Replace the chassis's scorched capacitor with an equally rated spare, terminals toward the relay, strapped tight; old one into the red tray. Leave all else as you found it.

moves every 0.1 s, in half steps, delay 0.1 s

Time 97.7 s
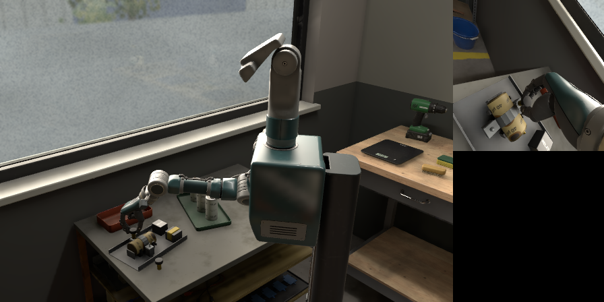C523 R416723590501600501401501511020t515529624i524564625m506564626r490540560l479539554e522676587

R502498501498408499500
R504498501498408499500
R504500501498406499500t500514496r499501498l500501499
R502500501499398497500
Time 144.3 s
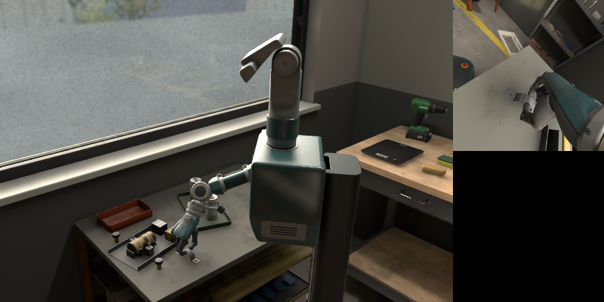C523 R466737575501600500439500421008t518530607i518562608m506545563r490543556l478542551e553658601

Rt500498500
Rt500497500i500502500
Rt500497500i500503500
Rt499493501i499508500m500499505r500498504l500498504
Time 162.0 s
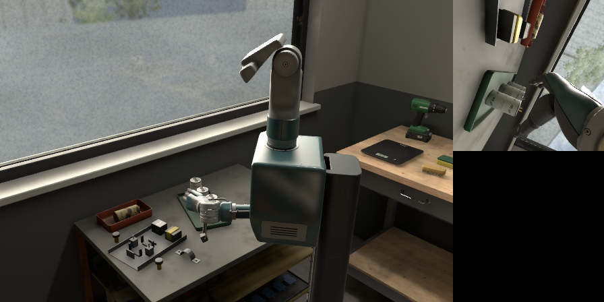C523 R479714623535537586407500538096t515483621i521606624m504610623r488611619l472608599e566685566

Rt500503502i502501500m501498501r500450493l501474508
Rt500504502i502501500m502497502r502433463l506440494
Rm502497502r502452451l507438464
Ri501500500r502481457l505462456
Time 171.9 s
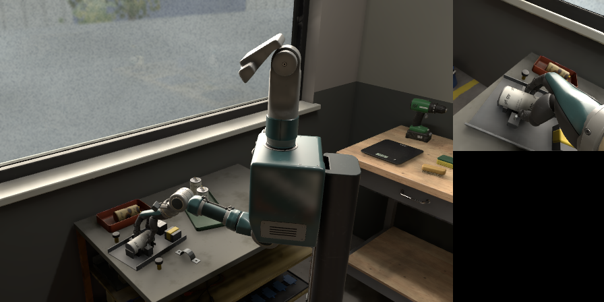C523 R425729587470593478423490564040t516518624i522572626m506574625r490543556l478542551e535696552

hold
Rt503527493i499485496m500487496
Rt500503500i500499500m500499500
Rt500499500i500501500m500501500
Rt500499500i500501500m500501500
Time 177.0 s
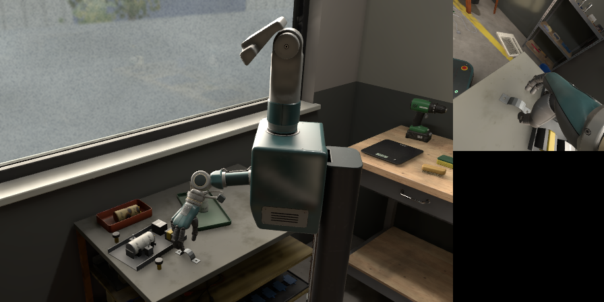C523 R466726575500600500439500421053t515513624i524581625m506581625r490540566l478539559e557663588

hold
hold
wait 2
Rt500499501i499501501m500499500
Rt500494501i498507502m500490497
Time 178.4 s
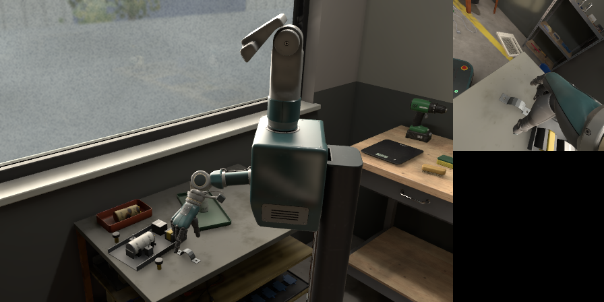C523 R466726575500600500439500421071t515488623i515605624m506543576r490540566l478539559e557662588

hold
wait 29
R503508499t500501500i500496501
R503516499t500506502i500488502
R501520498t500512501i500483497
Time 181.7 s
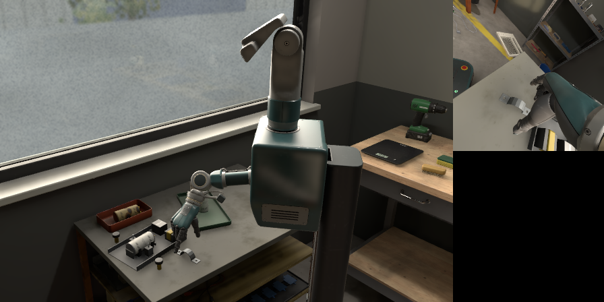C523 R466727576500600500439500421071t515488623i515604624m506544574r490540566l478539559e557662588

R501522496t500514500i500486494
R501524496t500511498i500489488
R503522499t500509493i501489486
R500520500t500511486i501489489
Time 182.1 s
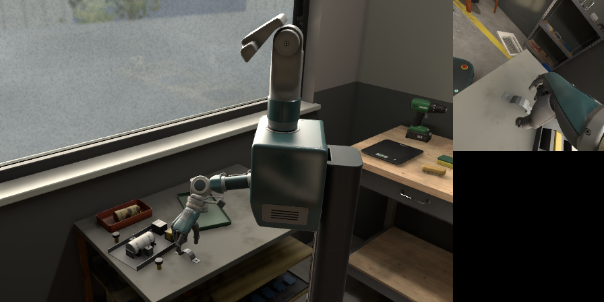C523 R466732575500600500439500421046t515503624i515584618m506544574r490540566l478539559e556664586

R501520498t501510485i501497495
R501518496t501510489i500498499
R503514499t500501501i501496499
R503508499t500509502i502487496m500500497r500500498l501500498
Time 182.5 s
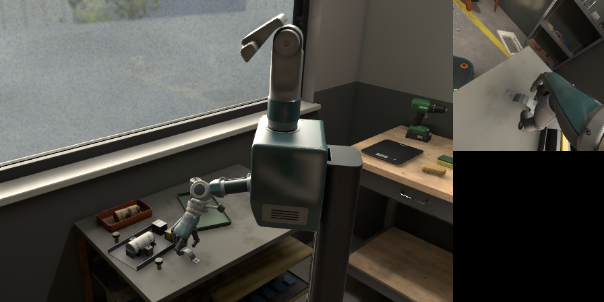C523 R466736575500600500439500421029t516516608i516576608m506544574r490540566l478539559e555666585

Rt500502498i500499500m501500500r499500500l501500500
Rt500500496m500500501r500500501
R501498498r500500501l500500501
Rt500502499i500500501
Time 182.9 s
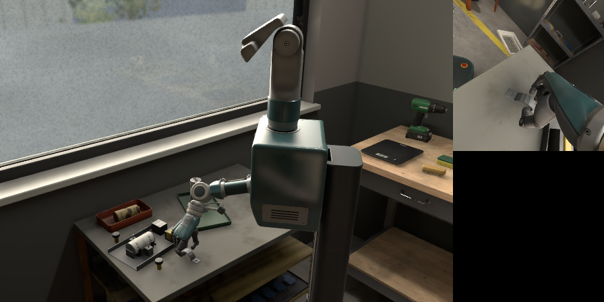C523 R466738575500600500439500421022t516520608i517571607m507544574r490540566l479539559e555666584

Rt501505499i501495500
hold
Rt501505500i501495500
Ri500495500
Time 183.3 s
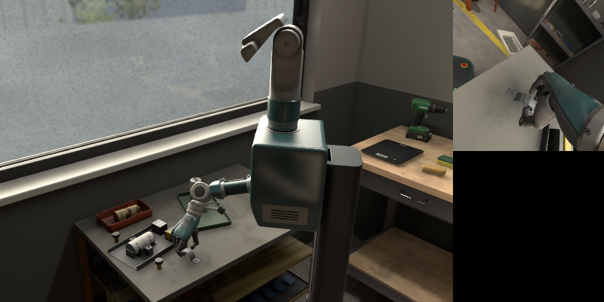C523 R466737575500600500439500421018t517523606i517569608m506544575r490540566l479539559e555666584

Ri500495500
Rt500502500i500495500
Rt500503500i500495500
Rt500504500i500495500
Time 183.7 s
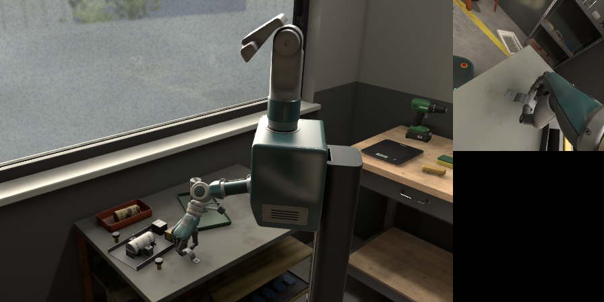C523 R466737575500600500439500421012t517526607i518563608m506544574r490540566l479539559e555666584

Ri500499500
Rt500502499i500497498m500500499r500500499l500500499
Rt500504498i501495497m500500497r500500497l500500497
Ri501494497l501500497
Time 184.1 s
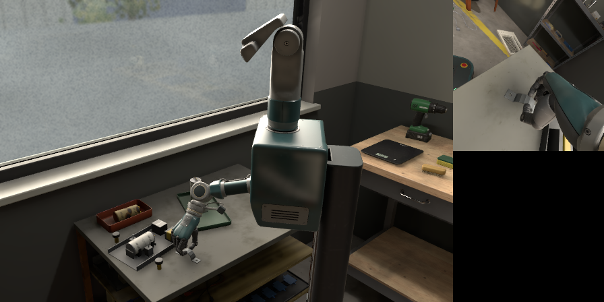C523 R466737575500600500439500421009t517529607i518561608m506544574r490540566l479539559e555666584

R501492498t501502498i501496498m500500497r500500497
R501482498m500500497r500500497l501501498
R501462498m500500497
R501446496
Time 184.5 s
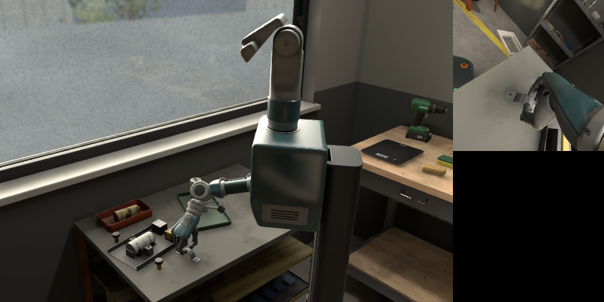C523 R466736576500600500439500421008t518530606i518561608m506544570r490540562l479539556e555665585

R501436496t500503498i501495497m500500497r500501498l500500498
R494434498
R472446502t499504498i501494498m500500497r500501497l500500498
R445464508
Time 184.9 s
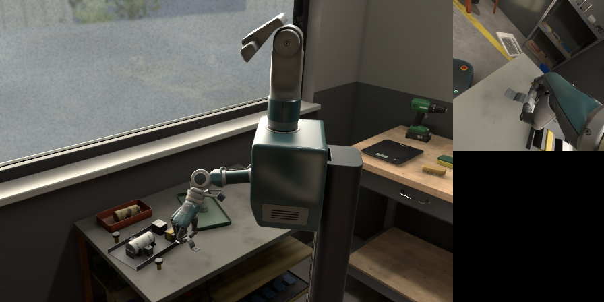C523 R466723576500600500439500421008t518530607i518561607m506544567r490541560l479540554e557661589

R426482510m500501497r500501497l500501498
R416496513500502500500
R412502512
R412502512r499501499l500501499
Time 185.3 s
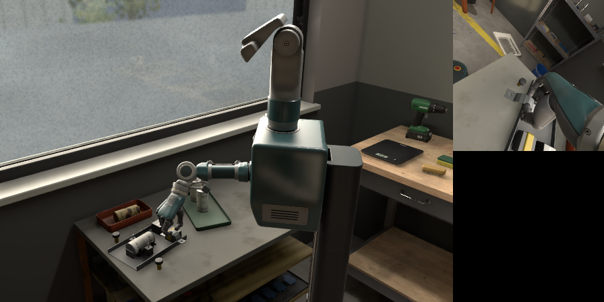C523 R451718578500600500439500421008t517530607i518561608m506545564r490542557l478541552e543663591

R415502511
R419502512
R427502511
R439500508
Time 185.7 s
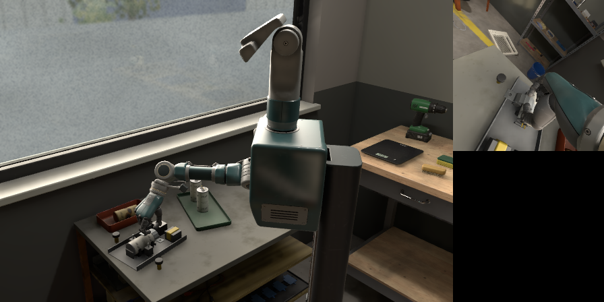C523 R432719581501600499439500421008t517530607i518561608m506545563r490543556l478542551e523665588

R461500504502502501500
R479498502
R492498500
hold
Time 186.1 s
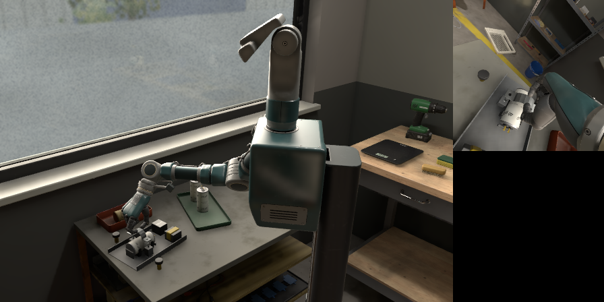C523 R421720582501600500438500421008t517530607i518561608m506545563r490543556l478542551e513664586

hold
hold
R503498499
R504500499501502503500
R508502502501504503500
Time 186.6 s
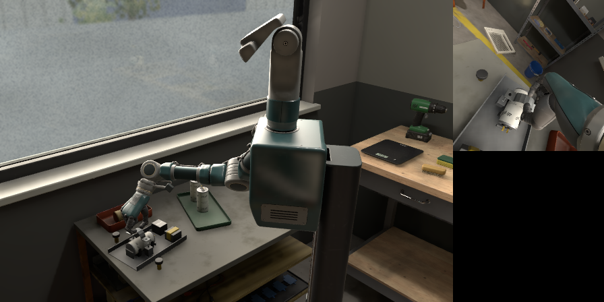C523 R421720582500600500438500421008t517530607i518561608m506545563r490543556l478542551e512664585

R510504503501504503500
R508502502501504503500
R506502502501504503500
R506504502
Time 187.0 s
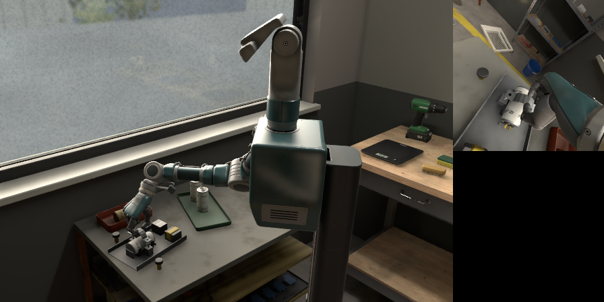C523 R422721583498600501436500423008t517530607i518561608m506545563r490543556l478542551e515664586

R506506502502502501500
R504508499
R503508499
R501506496
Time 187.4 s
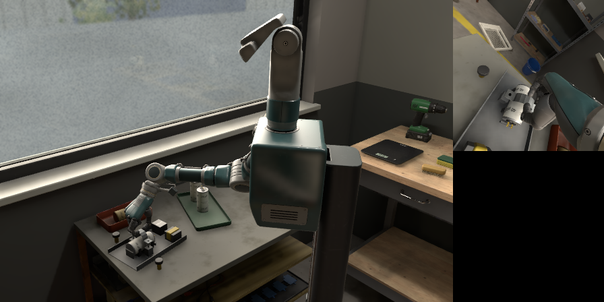C523 R423723584498600502435500424008t517530607i518561608m506545563r490543556l478542551e516665586

R499506496t501504496
R499508496
R501508498
R503508499
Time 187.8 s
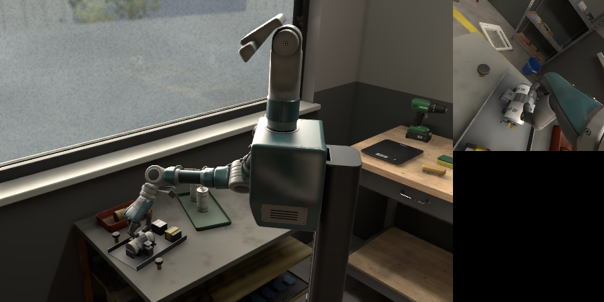C523 R423725584498600502435500424008t518530607i518561608m506545563r490543556l478542551e516665585

R503508499
R503508499
R501508498
R501510496
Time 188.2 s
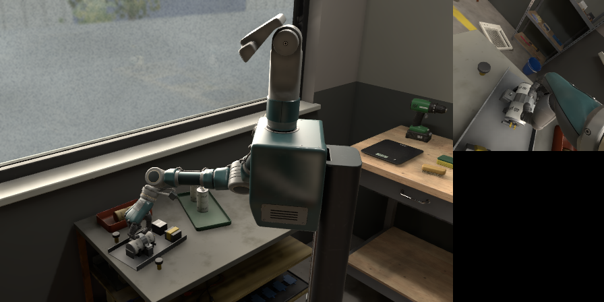C523 R423727584498600502435500424008t518530607i518561608m506545563r490543556l478542551e515666584

R503510497
R503510499
R503498497
hold
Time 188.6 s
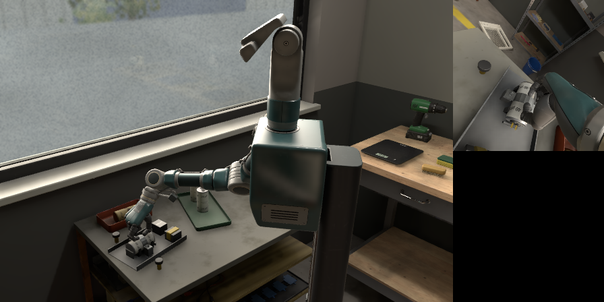C523 R423729584498600502435500424008t518531606i518562608m506545563r490543556l478542551e515666583

R501498498
hold
hold
hold
Rt500502498i500495498
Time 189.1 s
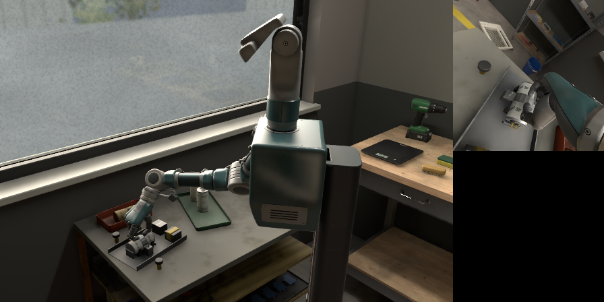C523 R423728584498600502435500424008t518531607i518562608m506545563r490543556l478542551e515666584

R503498499t500501499i500498499
Rt500499500i500501500
hold
Rt500498500i500502500
Rt500497500i500503500
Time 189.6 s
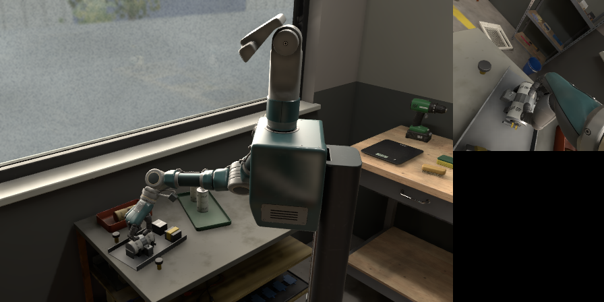C523 R423728584498600502435500424009t518530607i518562608m506545563r490543556l478542551e515666584

Rt500494501i500506500m500500501r500500501l500500501
Rt499491501i499510499m500499505r500500503l500498504
Rm500500506r500499503l500499503
Rt499497499m500500506r500498507l500499504
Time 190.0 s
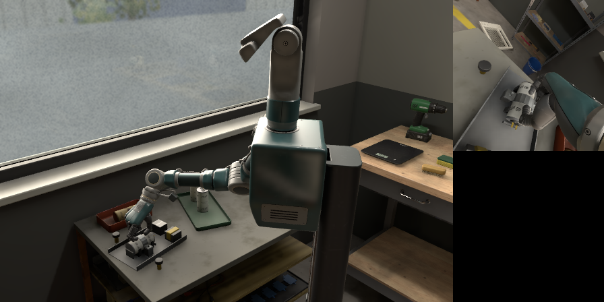C523 R423728584498600502435500424018t518524607i518569608m506544565r490542557l478541552e515666584

Ri499501500m500500506l500500503
Rr500500504l500500503
Rr500500502l501500502
Rm500500501r500500502
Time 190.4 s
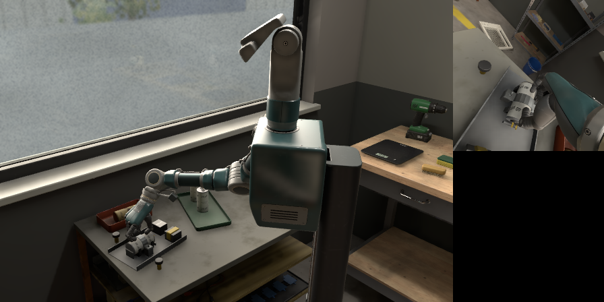C523 R423728584498600502435500424023t517520606i517574608m506544573r490541564l478540557e515666584

R501496496l501500501
R501488496m500500501
R501478498500502500500l500499501
R485466508500512500500
R463460518500524500500
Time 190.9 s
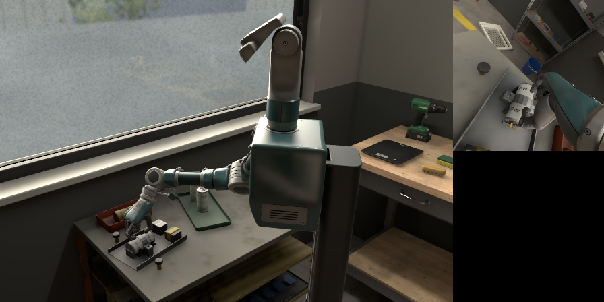C523 R423726584498600502434500425023t517520606i516573608m506544574r490541566l478540558e515666584

R438472531500538500500l501500501
R420490540498550499500l501500501
R418498541498554499500
R426500535498548499500
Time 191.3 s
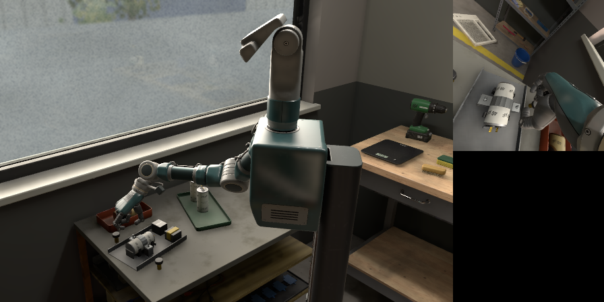C523 R410721591499600501417500445023t517520606i516573608m506544574r490541566l479539559e507663583

R448498526500534500500
R468498515502522501500
R487498507501512503500
hold
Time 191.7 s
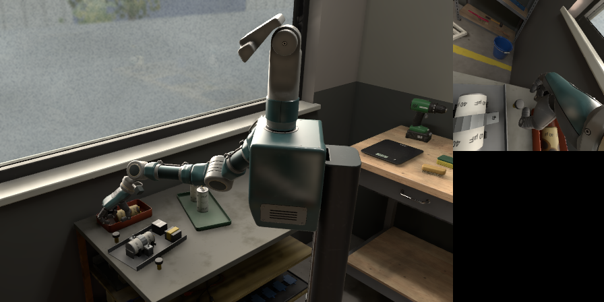C523 R397721597501600500405500469023t517520606i516573608m506544574r490541566l479539560e496660580

hold
hold
hold
Rt500498503i500503505m500500503
Rt501491512i501512514m499503520
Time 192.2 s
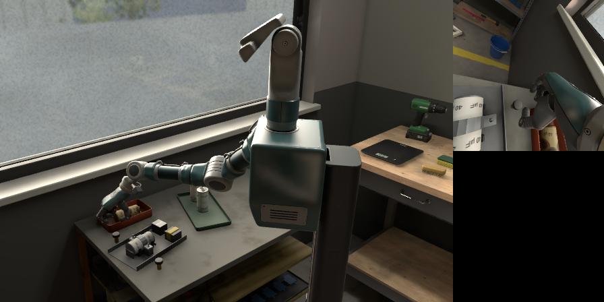C523 R397721597500600500404500471023t517520606i516574608m506544574r490541566l479539560e496660579

Rt501480517i501524516m498521540
Rt501473513i504527510m500547545
Rt501477505i505515503m501550529
Rt498488500i506506500m502541510
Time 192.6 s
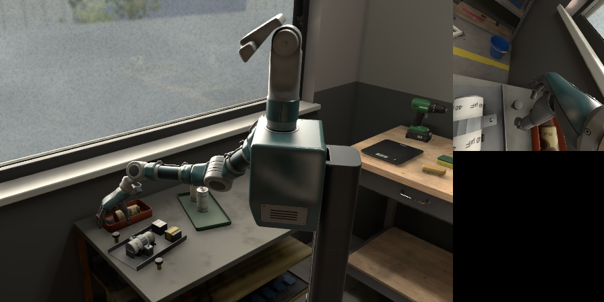C523 R397721597500600500404500470078t518496625i519603625m505575622r490541566l479539560e496660579

Rt497495499i504501500m501522501
hold
Ri501503499
Rt500503501i500498501m500499500
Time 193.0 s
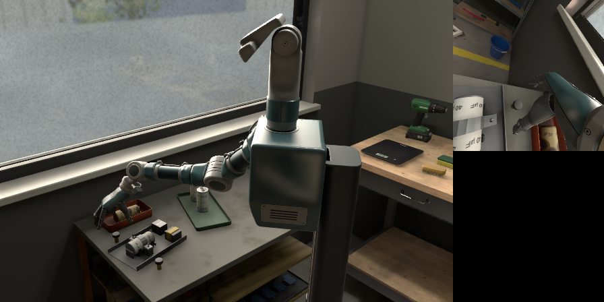C523 R397721597500600500404500470096t515488623i524605625m506606626r490541566l479539560e496660579

R503504499t500509501i500491501m500492499
R503512499t500514501i500489500m500488499
R501516496t500513501i500489500m500489500
R503516497t500511500i500490500m500488500
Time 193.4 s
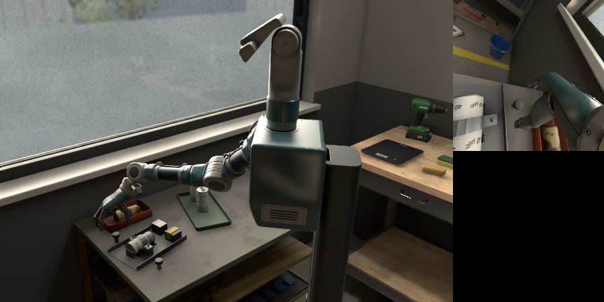C523 R397723597500600500404500471081t515499625i524594625m506596625r490541566l479539560e495660579

R503516497t500512500i500487500m500488500
R503518499t500512500i500489500m500488500
R503518497t500511500i500489500m500488500
R503516497t500501500i500499500m500499500
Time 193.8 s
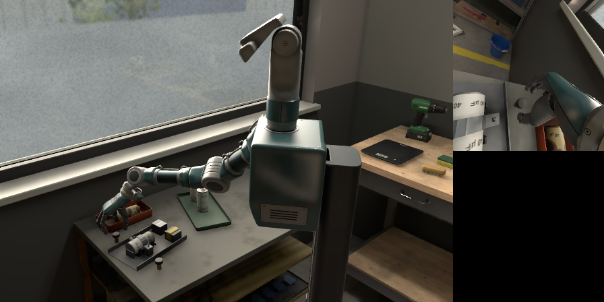C523 R397728597500600500404500471053t515513625i524580625m506582625r490541566l479539560e494660578

R503514497t500505499i500497499m500498499r500500499l500500499
R503514499t500501500i500496500m500496500r500499500l500499500
R503514497t500504500m500495500
R503510497m500496500l500500501
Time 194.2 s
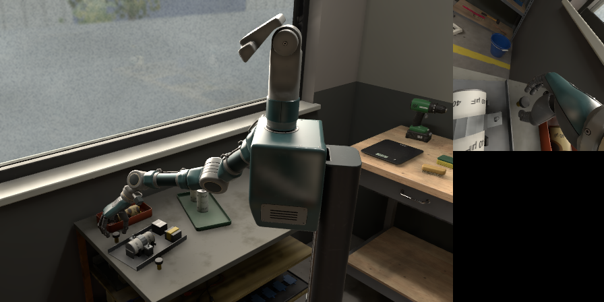C523 R397731597500600500404500471043t515518624i524575625m506577625r490540566l479539559e492660576

R503504497t500504500m500499500r500501500
Rt500501500m500499500
R503498497
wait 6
R506496495t500505500i500494500m500495500
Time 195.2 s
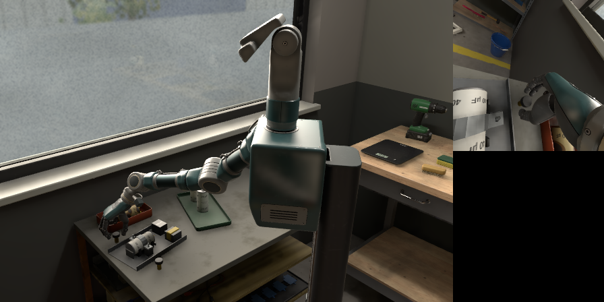C523 R397733597500600500404500470039t515520625i524573626m506574625r490541566l478539560e492660576

R506494495t500511500i500489500m500490500
Rt500512500i500488500m500488500
Rt500505500i500494500m500495500
Rt500501499i500498499m500500499
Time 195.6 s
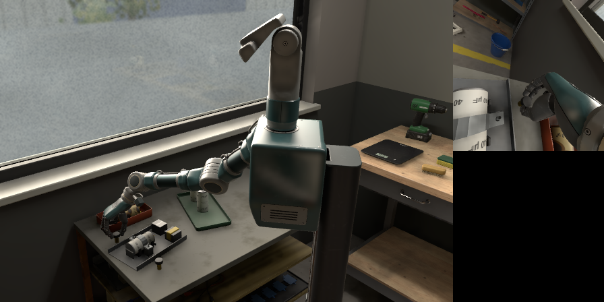C523 R397732597500600500404500470021t515528625i524563626m506565626r490541566l478539560e492661576

R503496497t500507498i499497499m500499499r500500499l501500499
R503486497500498500500t501512496i499495498m500496498r500500497l501500497
R503472497501492498500t501510498i499496499m500496499
R503452497500476500500i499495499m500495499r500500497l501500497
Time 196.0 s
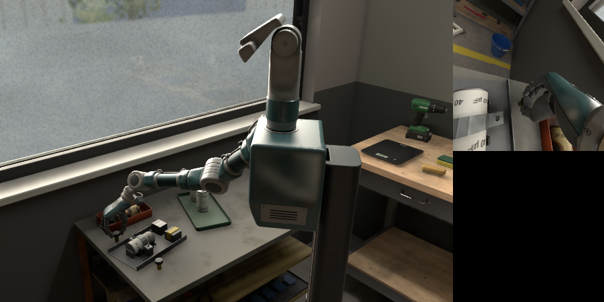C523 R398731597500600500405500469020t515529624i524563626m506566625r490541564l479539558e493661576

R503436497500458500500r500500497l501500497
R510428495500448500500i499494498m500495498
R520428490500442500500t501511497m500495498r500500497l500500498
R546444479498440499500t501512497i499494498m500494498l500500498
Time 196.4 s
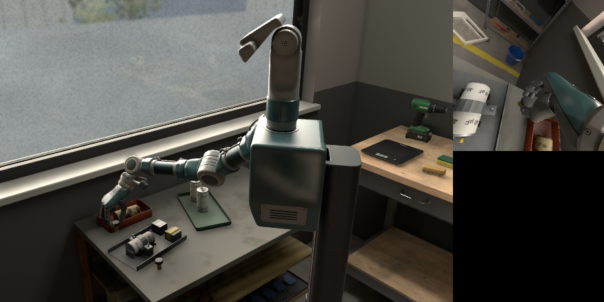C523 R399718596500600500419500441020t515529624i523563626m506565625r490540561l479539555e490655580

R568462469499440497500t501513496i499494498r500501497l500500498
R572486470501446498500l500501498
R560502475500452500500r500501498
R535512482499464497500i499493498r500501498l500501499
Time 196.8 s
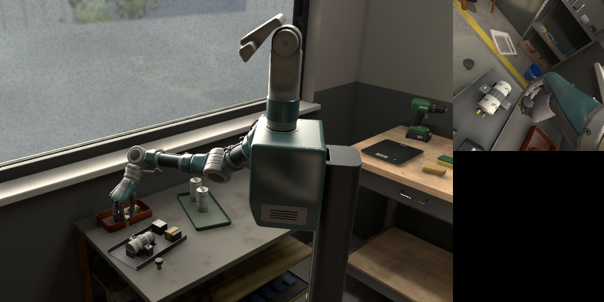C523 R411711592499600501451500413020t515529624i524563625m506565625r490541558l479540552e495655584

R513512492499478497500
R501506496498490499500
R503502497500496500500r499501499l500501499
hold
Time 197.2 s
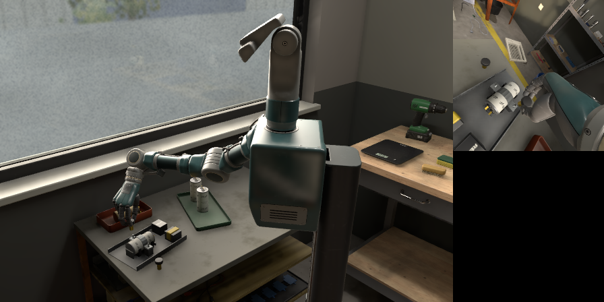C523 R414714590500600499464499407020t515529624i524563625m506565625r490542556l478541552e494654584

hold
hold
R503502497
R503504497
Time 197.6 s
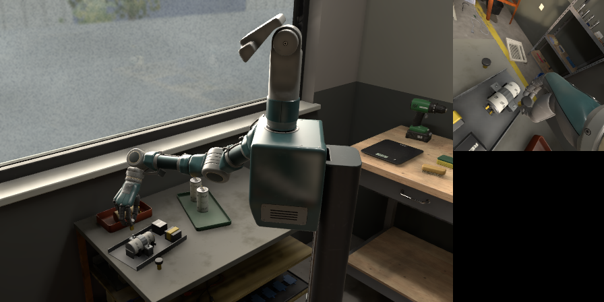C523 R414714590500600500465500406020t515529624i524563625m506565625r490542556l478542551e494654584

R505506497
R505508497
R507508498
R505508497
